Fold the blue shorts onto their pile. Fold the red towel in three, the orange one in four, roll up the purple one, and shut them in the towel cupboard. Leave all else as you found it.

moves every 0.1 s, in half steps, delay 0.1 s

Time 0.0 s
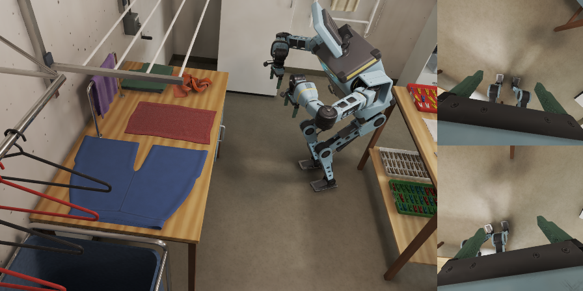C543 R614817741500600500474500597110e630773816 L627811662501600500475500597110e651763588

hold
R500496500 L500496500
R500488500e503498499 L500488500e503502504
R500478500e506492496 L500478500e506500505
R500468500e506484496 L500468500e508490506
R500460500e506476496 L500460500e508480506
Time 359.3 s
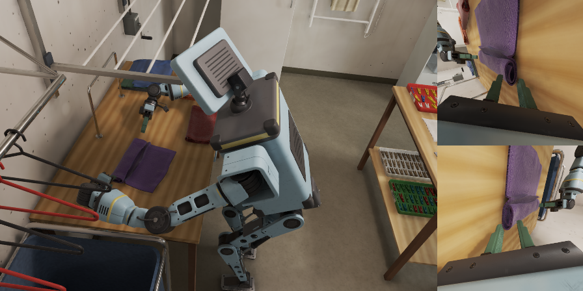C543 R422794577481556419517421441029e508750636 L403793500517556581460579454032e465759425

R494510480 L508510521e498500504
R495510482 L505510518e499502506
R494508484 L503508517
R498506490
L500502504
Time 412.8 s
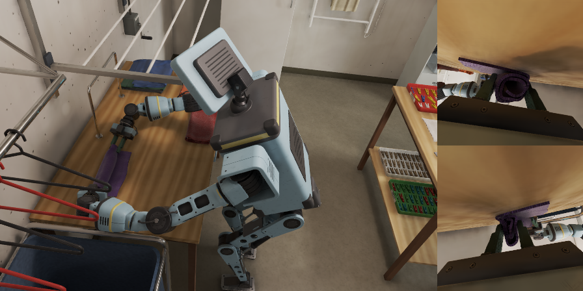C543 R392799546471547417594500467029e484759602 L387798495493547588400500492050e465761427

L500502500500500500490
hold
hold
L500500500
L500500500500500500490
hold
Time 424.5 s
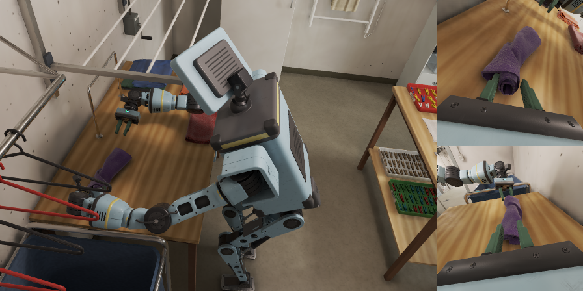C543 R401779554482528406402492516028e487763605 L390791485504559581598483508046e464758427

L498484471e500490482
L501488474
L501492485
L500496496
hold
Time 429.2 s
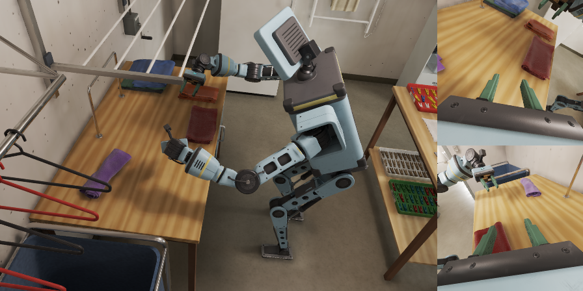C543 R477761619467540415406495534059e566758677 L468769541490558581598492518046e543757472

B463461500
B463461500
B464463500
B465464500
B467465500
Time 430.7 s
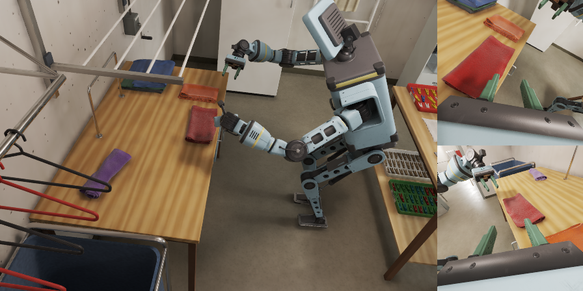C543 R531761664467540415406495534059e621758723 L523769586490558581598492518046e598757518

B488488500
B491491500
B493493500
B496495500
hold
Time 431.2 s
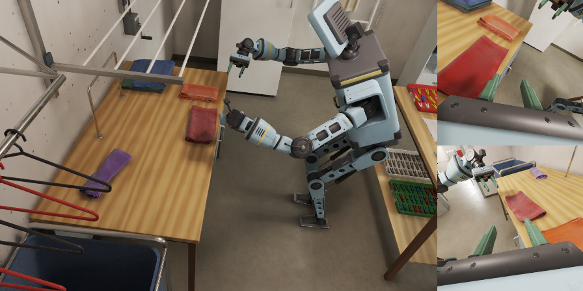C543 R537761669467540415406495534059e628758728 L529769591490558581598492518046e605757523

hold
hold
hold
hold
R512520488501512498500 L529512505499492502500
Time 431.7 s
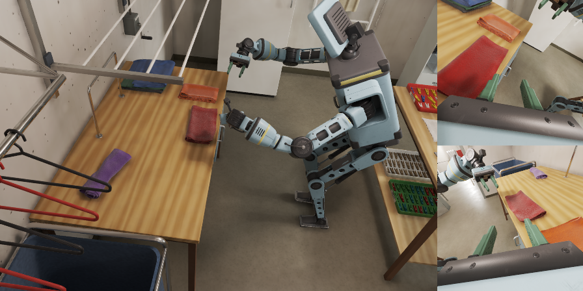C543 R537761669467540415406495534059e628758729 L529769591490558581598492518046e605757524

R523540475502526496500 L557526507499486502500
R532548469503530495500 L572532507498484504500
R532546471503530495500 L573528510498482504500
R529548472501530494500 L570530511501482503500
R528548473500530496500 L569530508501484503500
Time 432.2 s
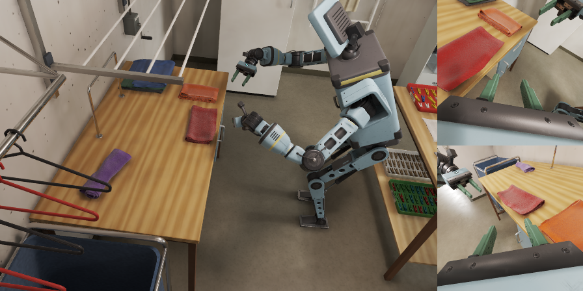C543 R544771662450544425416498555059e638766734 L544776593478559577595494532046e618765513

R529546472502530496500 L571530509499484502500
R531548472503530495500 L571530509498484504500
R531546472502530496500 L571530509498484504500
R526552473502530496500 L569532508499484502500
R507566477500530496500 L566540509501484503500
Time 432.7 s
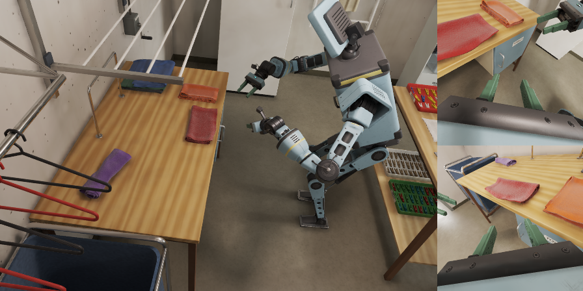C543 R552784655433546442434499575059e647775734 L564784595464559572588497547046e634770502

R487584481499532497500 L564552510501484503500
R477594483501532498500 L563558512499484502500
R475594484503532499497 L561558511499482502500
R476592484503532499500 L562556509499482502500
R479594483501532498500 L563558507499484502500
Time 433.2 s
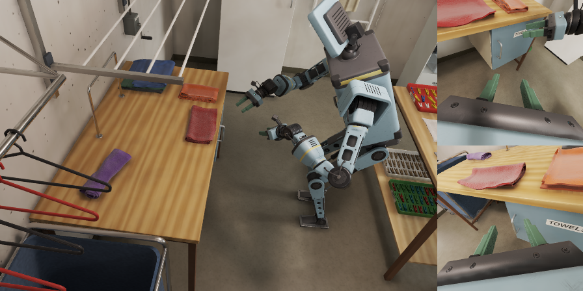C543 R549806649420548463458500591056e654791716 L581799597451558565580499560046e651778500

R479594483501532498500 L562558509499484502500
R479594483501532498500 L562558509499482502500
R479594483501532498500 L564558510499482502500
R481588484501530498500 L560554508499484502500
R490556489501518498500 L536532504
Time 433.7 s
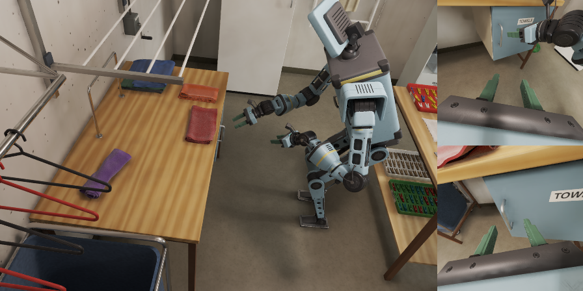C543 R544831644414549487486501599056e659801688 L598814600441558556569500573046e675789507

R497522496 L513512501500496500500
hold
hold
R484508492503502499492
R468516483503502499485
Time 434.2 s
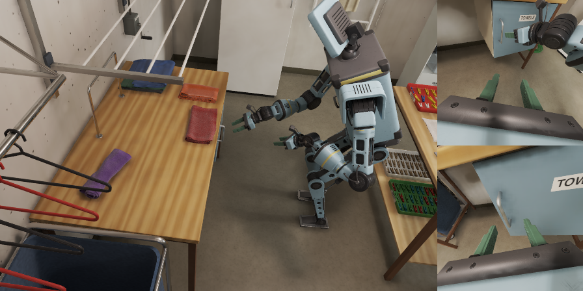C543 R542836643414550492491500600056e660801679 L601817600439557554566500575046e683790510

R461520479
R462522482500500500496
R462520487 L500500500
R463520494500500500497
R463520498
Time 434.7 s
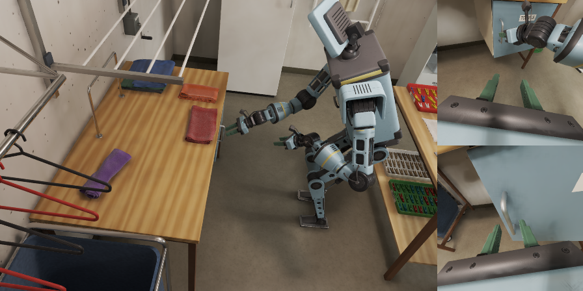C543 R532842639414550493491499600036e649795671 L601817600439557554567500575046e683790510

R466518497
R479510497
R494504499
hold
hold
R500500500500500500482
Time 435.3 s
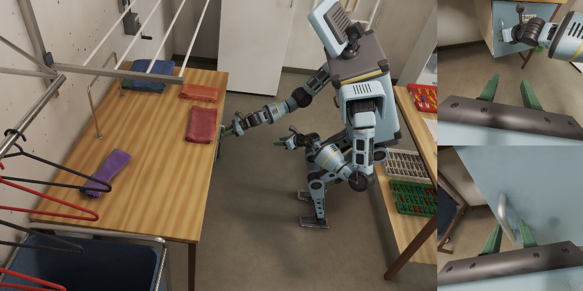C543 R527845638414550493491499600036e641789667 L601817600439557554567500575046e683790510

hold
hold
hold
R500500500500500500482
hold
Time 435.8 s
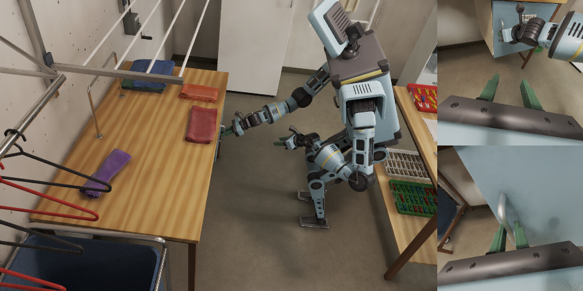C543 R527845638414550493491499600018e641789667 L601817600439557555567500575046e683790510

hold
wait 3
R507500503
R515500505
R522500506
R527500504498502499500
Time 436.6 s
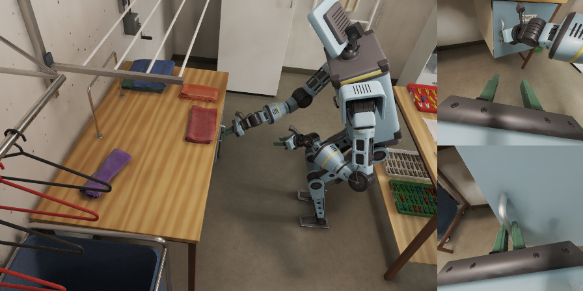C543 R528845638414550492490499600010e642790668 L600817600439557555567500575046e683790510

R532500506498500499500
R539502507
R549502508499500497500
R559502510499500497500e555530533
R567502514499498497500e561530540
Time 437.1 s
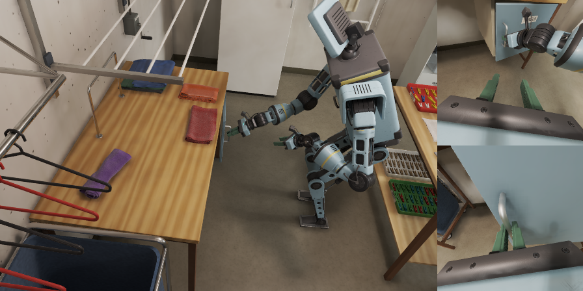C543 R537845638414550491489499599010e653797672 L601817600439557555567500575046e683790510

R567502516499498497500
R544502514
hold
R499502506499502497500
hold
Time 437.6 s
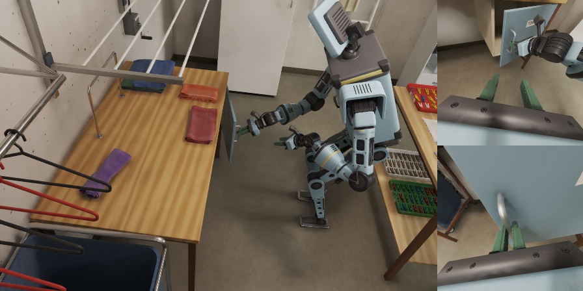C543 R550845640414551489487499599010e665803678 L601817600439557555567500575046e683790510

hold
R534504518498500495506
R568504530497498492500
R582504537
R578504541500500496500
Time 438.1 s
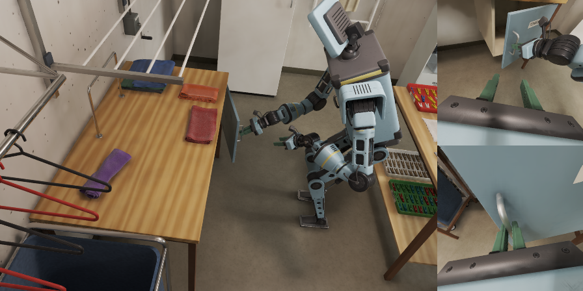C543 R557845641416552488486500599010e671804683 L601817600439557555567500575046e683790510

R574504544500498496500
R573504548500498496500
R570504553e562494560
R568504557502500496500e561488562
R564504561502498496500
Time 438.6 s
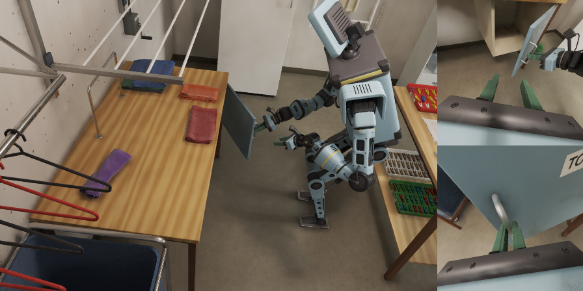C543 R579845650417554485482501598010e691805696 L601817600439557555567500575046e683790510

R562504565
R558502569502500496500
R553502571502500496500
R548502576502500496500
R545502579502500496500
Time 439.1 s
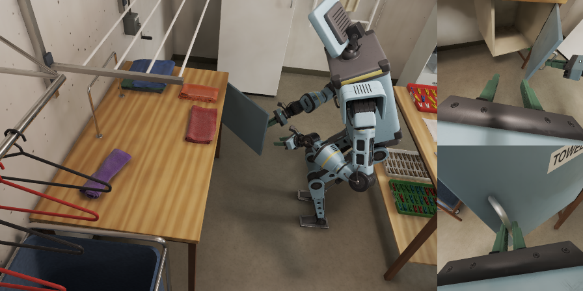C543 R598845664419556481478501598010e707799712 L601817600439557555567500575046e683790510

R541502581
R533502580501502498500
R512502554
R493502528
hold
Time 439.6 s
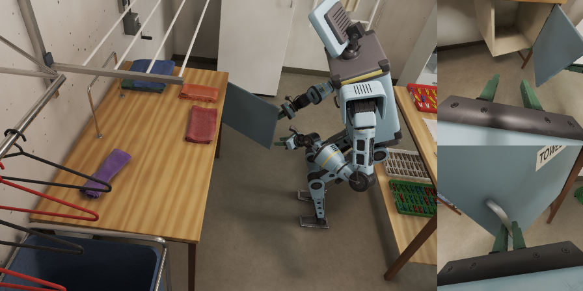C543 R611845679421558479476501597010e718788726 L601817600439557555567500575046e683790510

hold
R511502538502502501500
R535502561504502502500
R541502572502500501500
R538502573501498498500
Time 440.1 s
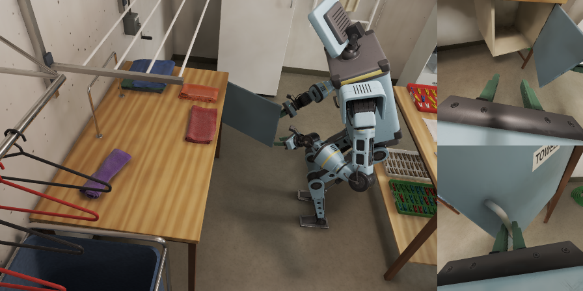C543 R615845686420557481476499597010e723784728 L601817600439557555567500575046e683790510

R536502579500498496500
R531502579500498496500
R527502579499498497500
R524502580499498497500
R520502580500498496500
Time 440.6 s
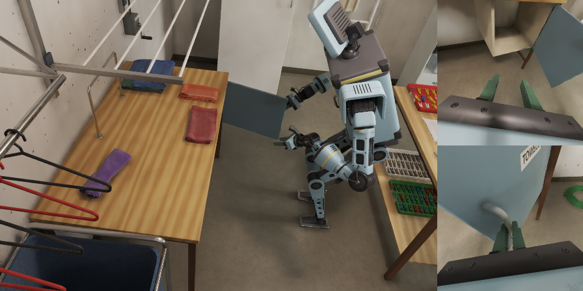C543 R625845706421558478473499596010e728770739 L601817600439557555567500575046e683790510

R517502581500498496500
R514500584500498496500
R509500584500496496500
R505500584
R501500578499498497500
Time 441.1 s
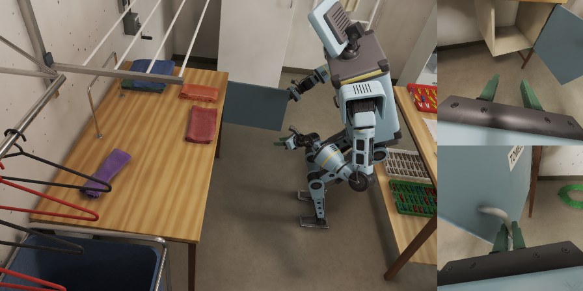C543 R629845728424560476469499595010e726758749 L601817600439557555567500575046e683790510

R499500548
hold
R500500500
hold
R499500502
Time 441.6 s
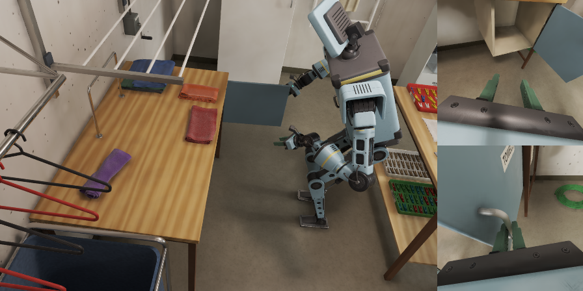C543 R630845739424560475468499595010e722755752 L601817600439557555567500575046e683790510

R498500519499496497500
R494500537499492497500e474486519
R491500547499492497500
R490500544499494497500
R492500527
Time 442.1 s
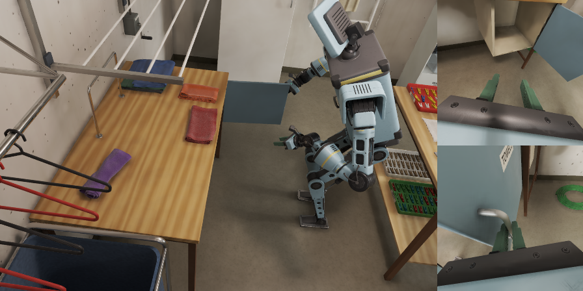C543 R629845746426561472464499593010e719753755 L601817600439557555567500575046e683790510

hold
R496500500
hold
R495500502498500499500
R490500517498496499500
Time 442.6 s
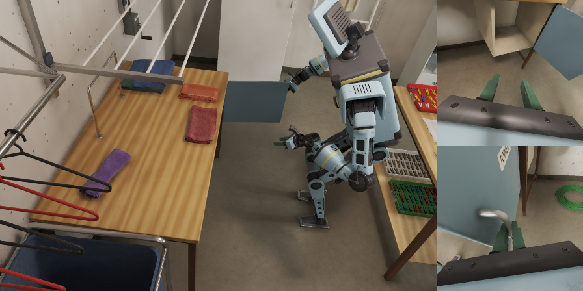C543 R629845749427562471462499593010e717752756 L601817600439557555567500575046e683790510

R483500536496494498500
R480500546496492498500
R480500542498492499500
R484500524
hold
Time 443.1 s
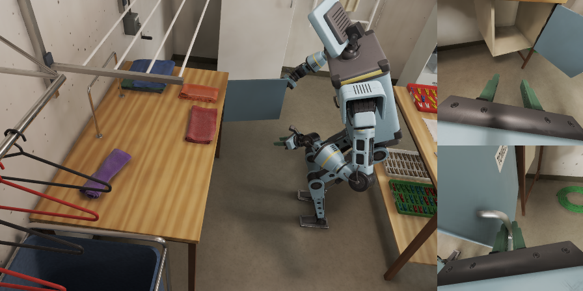C543 R627846759430562466457500590010e710751759 L601817600439557555567500575046e683790510

R490500498498500499500
hold
hold
R491500496498500499514
hold
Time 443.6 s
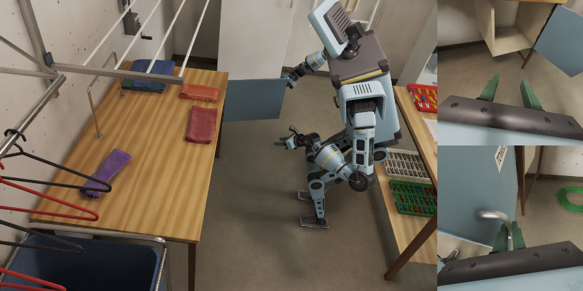C543 R627846760430563466456500590010e709751759 L601817600439557555567500575046e683790510

hold
hold
R505500503
R524494511
R545490521
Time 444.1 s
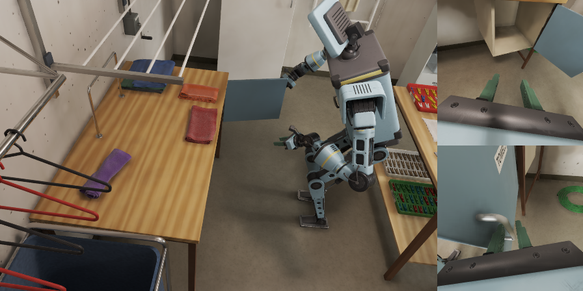C543 R626845759430562465456501590024e708751759 L601817600439557554567500575046e683790510

R556488526500500500503
R556488522499502502504
R560500491497508505500
R568512459498516510500
R574516446496520514500
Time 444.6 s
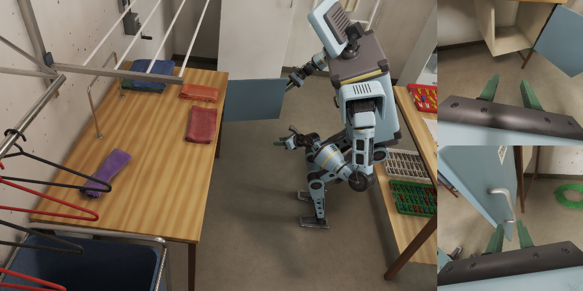C543 R642844761427560468460501592028e717747758 L601817600439557555567500575046e683790510

R566514445496518514503
R535510435498514508500
R502508426500508504500
R487506421502504505500
R485506420503504504503
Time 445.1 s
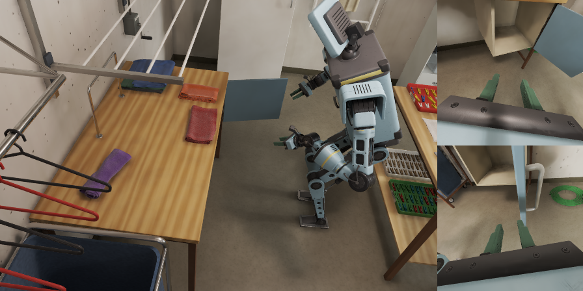C543 R651846744419553477472499596031e737754744 L601817600439557554567500575046e683790510

R485506420503504504500
R487506421503504504500
R488506422503504504500
R487504425503504504500
R491502454
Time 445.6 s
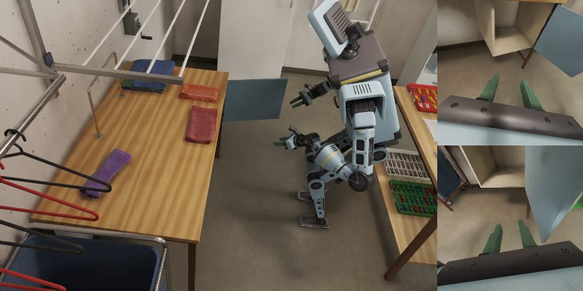C543 R647848722416551482477495597034e745762731 L601817600439557554567500575046e683790510

R498502486499500502503
R500500500
R500500500500500500500
R500500500
hold
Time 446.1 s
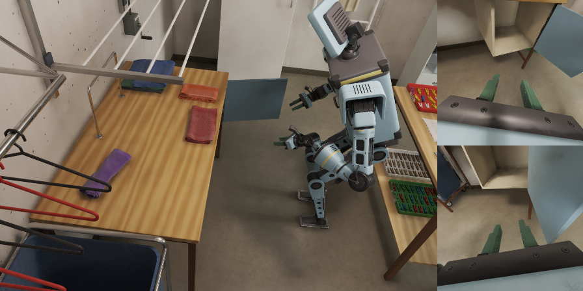C543 R646848718415550483477495597037e746765726 L601817600439557555567500575046e683790510

hold
hold
R470490475506498496500
R438478449513494495503
R423472437516492494500
R425474438515494492504
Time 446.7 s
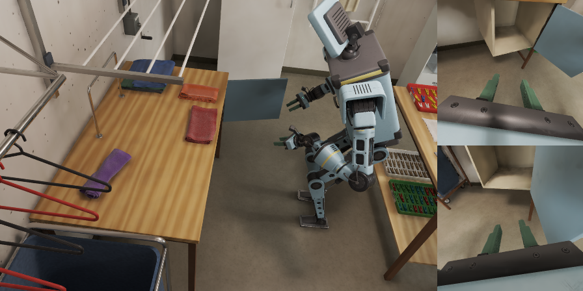C543 R638845711417553484474489596037e744767727 L601817600439557554567500575046e683790510

R427474439515494492500
R425474438514494493506
R425476438514492493500e424542520
R425474438515492492500e415546515
R426474441517494492500e413548501
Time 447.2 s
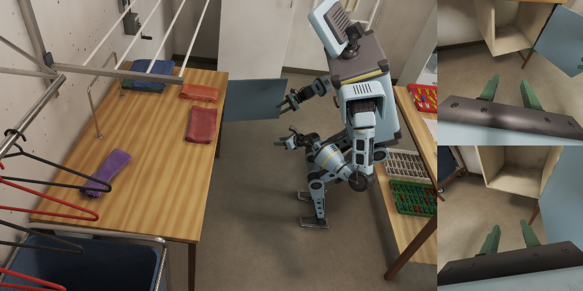C543 R617838695421560487468478592043e728778731 L601817600439557554566500575046e683790510

R428476442516494494503e411552487
R426474441514492493500e407552476
R427474439515492492500e405552466
R424472440515494492500e401546458
R426474441514494493504
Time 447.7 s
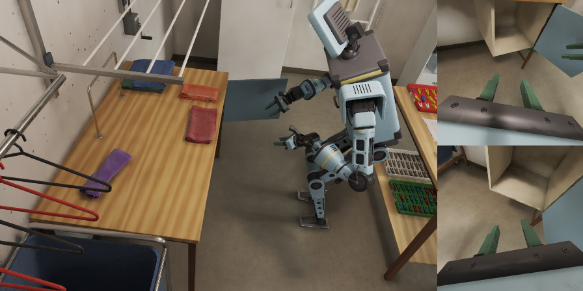C543 R596831679426567492460467586046e704792727 L601817600439557554566500575046e683790510

R424474440514494493500
R429474440515492492500
R443464442515486487500
R461458451514482484500
R482470472508486488500
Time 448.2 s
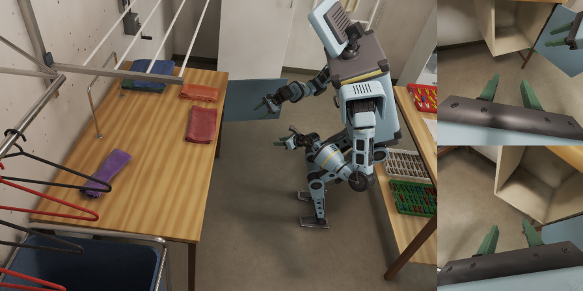C543 R578823663433574495450459576050e676799714 L601817600439557554566500575046e683790510

R496488489
hold
R500500500
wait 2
R499502502
hold
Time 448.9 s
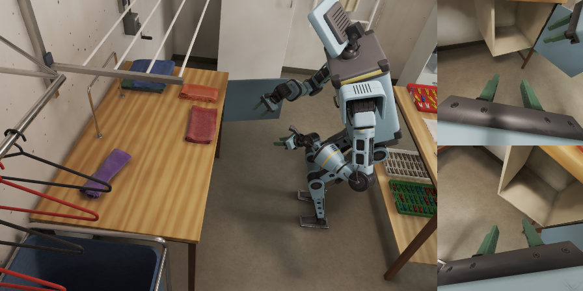C543 R577820661436576494445459573050e669799712 L601817600439557555567500575046e683790510

hold
hold
R493480477506490492503
R488458455512480484504
R484446444514476480500
R486448445514476480500
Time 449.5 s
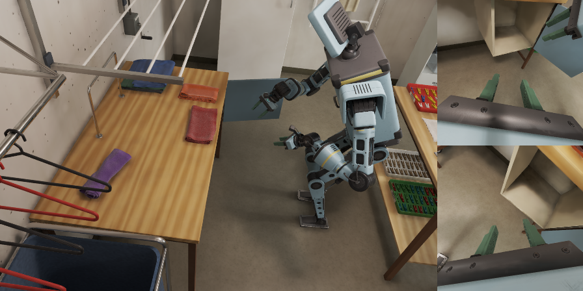C543 R575816656440580493438460567054e662797709 L601817600439557554567500575046e683790510

R488448446514476480500
R488450446514478480503
R487448448514478480500
R487448448512476479500
R487448448512476479500
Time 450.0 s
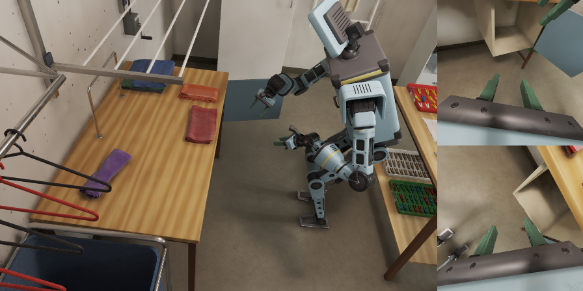C543 R572802642458591493418466546057e639789697 L601817600439557554566500575046e683790510

R487448448514476480503
R487446448514476480500e431428454
R487446448514476480500e429414467
R486446449513478482500e434406467
R488450455511480481500e448410465
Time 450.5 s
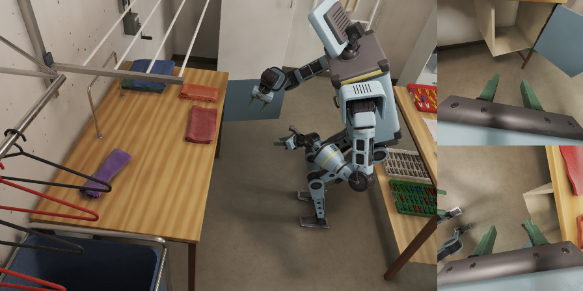C543 R568788627478597498405479522060e620771684 L601817600439557554566500575046e683790510

R494468471508486488500e471442477
R498490490502494496503
hold
hold
hold
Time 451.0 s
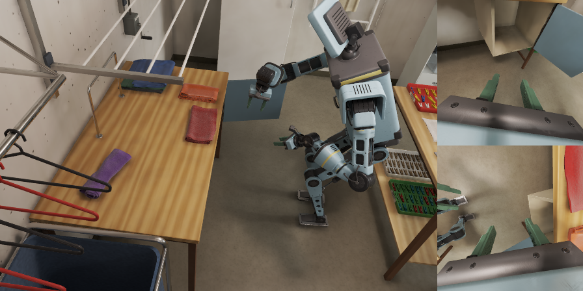C543 R566781621486599502402486511063e613758679 L601817600439557554567500575046e683790510

hold
R500500500 B503502500
B512505500
B524511500
B535517500
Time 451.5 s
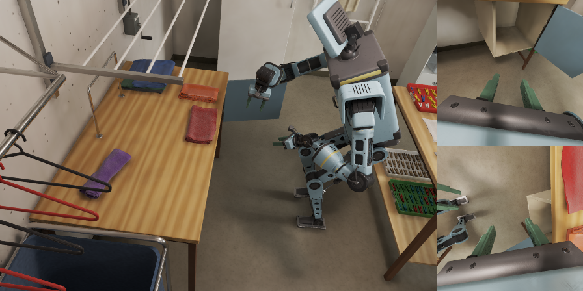C543 R564781620486599501402486511063e611758678 L598816599439557554567500575046e681790509

B545521499
B552524499
B556526499
B557526500
B554525500
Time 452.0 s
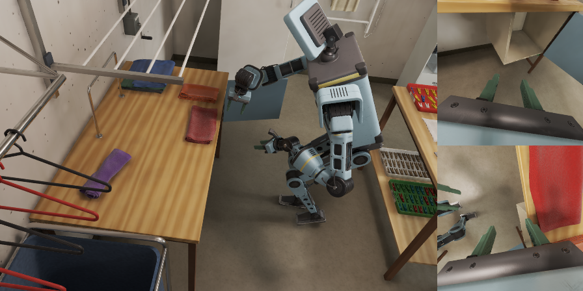C543 R535781611486599501402486512063e586758670 L570817590439557555567500575046e655790501

B549523500
B541519499
B532515499
B520510500
hold
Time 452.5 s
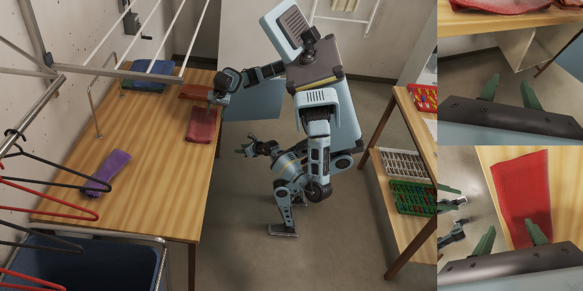C543 R511782604487599501402486512063e560758662 L545817582439558555567500574046e629790492

hold
hold
hold
hold
hold
